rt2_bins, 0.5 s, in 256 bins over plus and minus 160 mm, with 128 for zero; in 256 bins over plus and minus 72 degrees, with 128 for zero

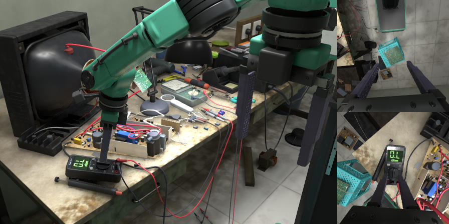R 373 -476 86, 14 -16 -98, -71 -71 1, 30. L 416 -21 345, 0 0 -100, 0 100 0, 80. Camera 782 129 588, -65 -60 -47, -68 73 1

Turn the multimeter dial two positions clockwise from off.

0 135 170 180 128 128 128 158 128 128 128 128 128 128 0
